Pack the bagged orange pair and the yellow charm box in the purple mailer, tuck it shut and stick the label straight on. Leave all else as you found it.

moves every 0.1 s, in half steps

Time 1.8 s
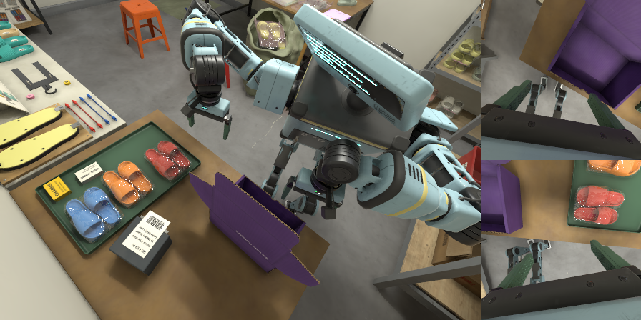C554 R491633373500600501406500535110e476583448 L563640316500600501407500536110e636596294

L500500500500500500496
R479502470484488499500 L504504512520490506500
R445506426458470500500 L509506531549474516494
R424508398444460498500 L510502541569464522500
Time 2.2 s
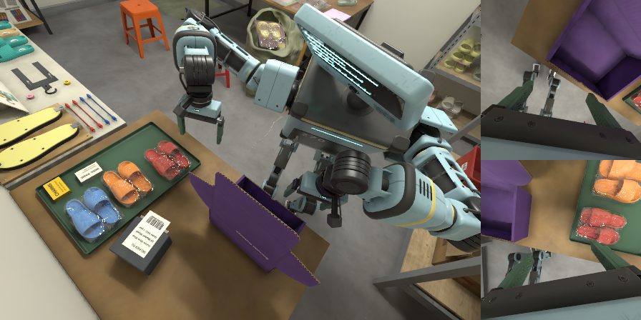C554 R483633363503598481402507520110e473591448 L564641321491597523404486522102e641601292

R419508393442456499500 L508488540574458521496
R418510404448454503500 L503470533575454519500
R415514421459454505500 L501456522575452516496e573568489
R409520441476454508500 L500446507576450514500e571562495
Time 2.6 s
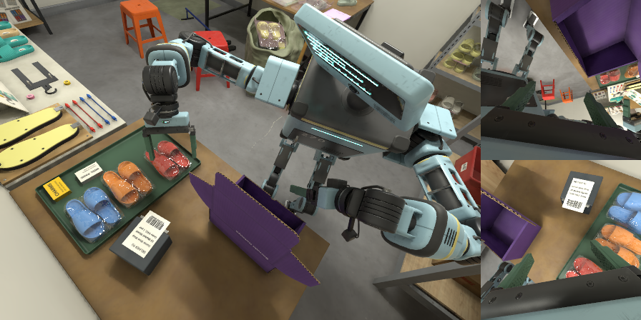C554 R465636344514586452402507484110e467607445 L565633327465569563406474476094e656617287

R407530461492454514500 L497436493575448512496
R403542482507454519500 L496432476575448509500
R399548503523456524500 L497428463575448509500
R425538510523468519500 L500446467555462506500
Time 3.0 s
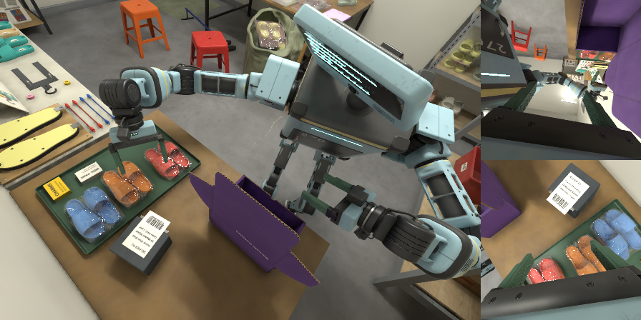C554 R445644341518591464412498452110e462627427 L564619321435529570425494434090e670629288

R468516506514484508500 L502476482527482503500
hold
hold
R491504504504498505500 L500494493506496501495
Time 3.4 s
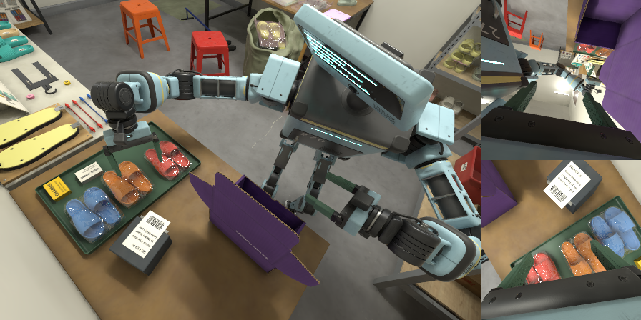C554 R443645341517593468414498448110e462629422 L564617320432524569428498430090e674632289

R453522511517482515500 L503464457539472501500
R412542520532464525500e500500436 L507434417574448502495e565518517
R395550524540456530500e500486429 L515432401584444501500e573512519
R398546528539458529500e500482436 L519444401577448501496
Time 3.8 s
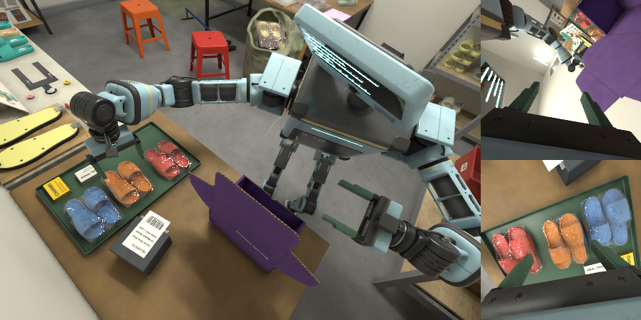C554 R425654345506600492431498428110e461628411 L566605303411495546455538419076e684634292

R433528520526474519500 L523458403574454499500
R476508508511490509500 L525468403572456498496
R496500502 L529480408572458498500
L533488412570460497495
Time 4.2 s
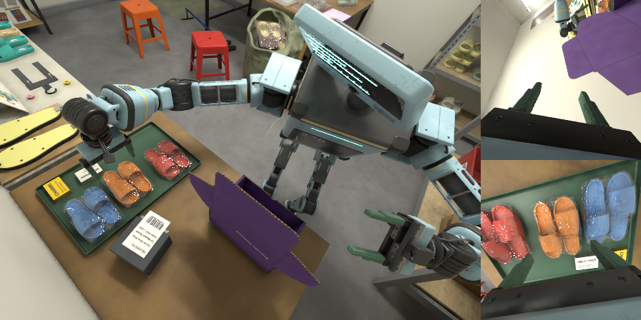C554 R419656347500600500437500422110e462627406 L572599282402482508481578441067e697630296

L535498418571462495500
L536506423574464494495
L538514436573466493500
Re500500500 L536522454569470491500e530404528
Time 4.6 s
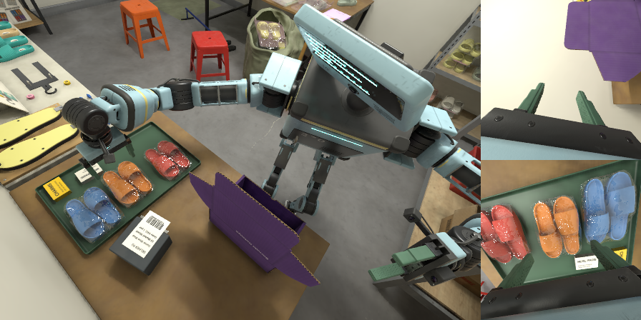C554 R419656347500600500437500422110e462627406 L579601267403492475495599487062e706613300

L535526467568474489494e521406530
L528532485565478486500e511406531
L524532503561480486500e505404534
L520530513556484486494e498410534
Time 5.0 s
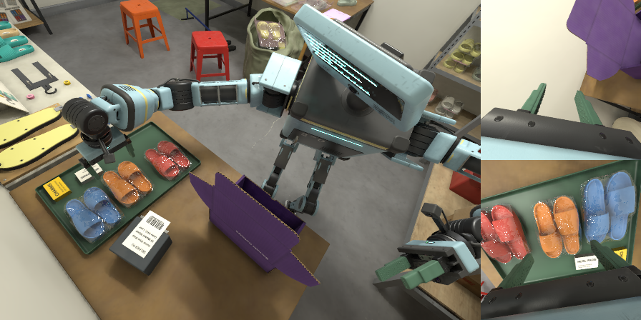C554 R419656347500600500437500422110e462627406 L585608265409516462503594533050e710594306

L515522517541488488500e496432528
L512518519528492489500e501466517
L510516522525494490500e504490509
L508514524525496490500e504498505
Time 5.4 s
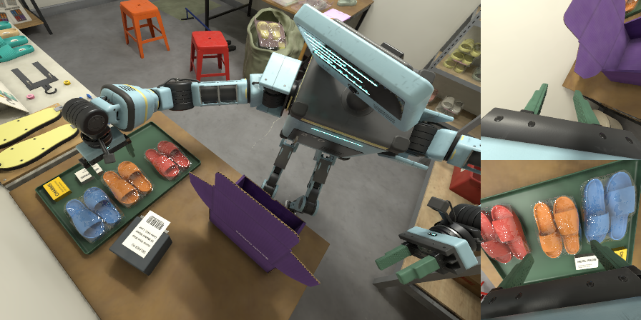C554 R419656347500600500437500422110e462627406 L588612270413532462508584554050e710586311

L507516526525496490500e502498504
L507514526525496490500e505498503
L511516528526496488494e503502502
L520522555537494478500e507508500
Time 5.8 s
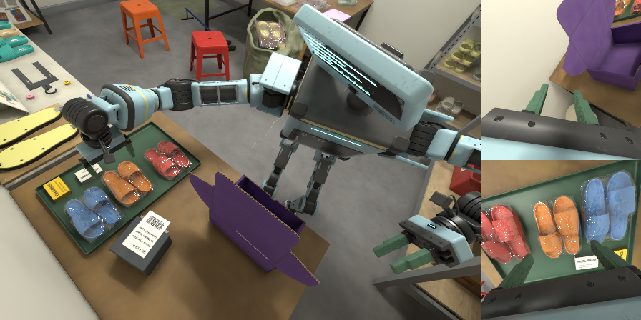C554 R419656347500600500437500422110e462627406 L591615276418547467513571570044e711586311

L533532591552494466491e505516496
R500500500 L547532621555496457500e500516493
L560528634551496449495e491512487
L578522639544498440500e483508482
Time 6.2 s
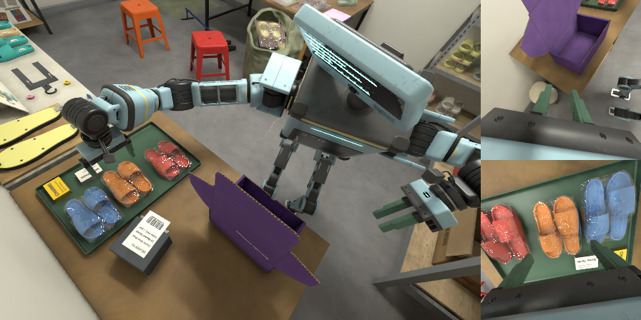C554 R419656347500600500437500422110e462627406 L602621302441580488527533590034e711589310

L593516638538500436496e476506478
L600508624529502438500e470506476
L597500601520502442500e466508472
L566498560511500460500e473504479
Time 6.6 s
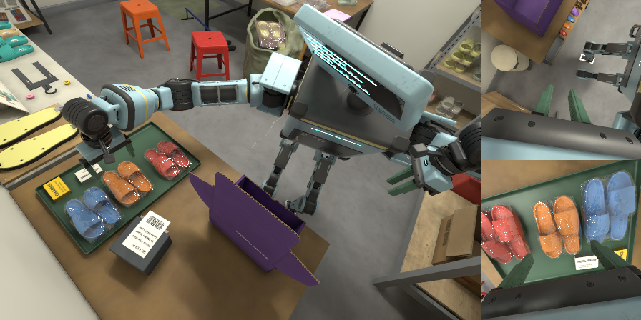C554 R419656347500600500437500422110e462627406 L623622326480598505536503593030e706590306

L526500523e485500490
hold
hold
hold
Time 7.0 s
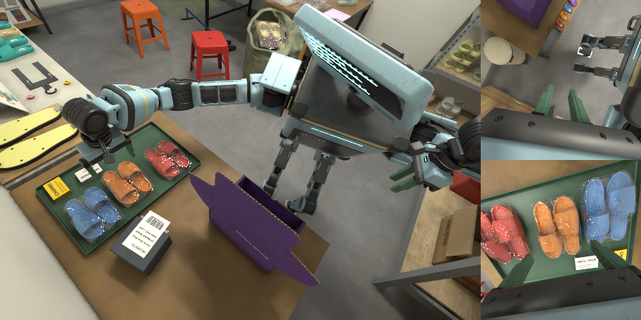C554 R419656347500600500437500422110e462627406 L624622327484598506535500594030e705590304

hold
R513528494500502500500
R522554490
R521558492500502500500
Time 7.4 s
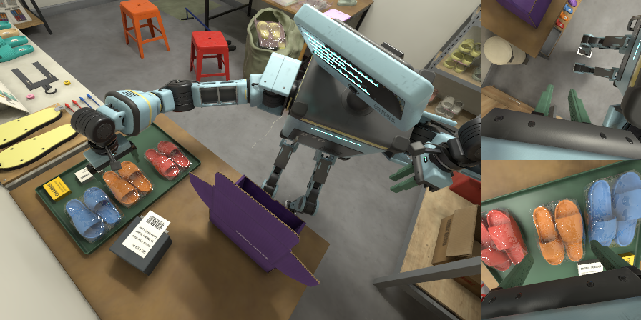C554 R422664346500600501436500423110e462630408 L624622327484598506535500594030e705591304

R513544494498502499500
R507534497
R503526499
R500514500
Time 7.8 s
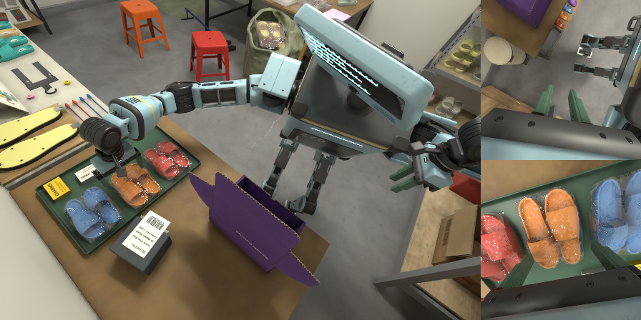C554 R423669345500600500435500424110e462632410 L624622327484598506535500594030e705590304

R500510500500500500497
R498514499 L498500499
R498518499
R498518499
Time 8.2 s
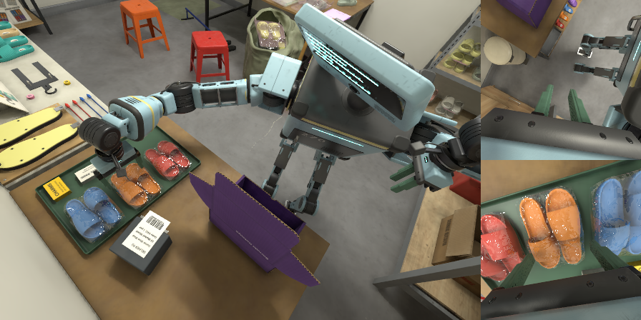C554 R424670346501600501435501424107e462632409 L625622327483598506535500594030e705590304

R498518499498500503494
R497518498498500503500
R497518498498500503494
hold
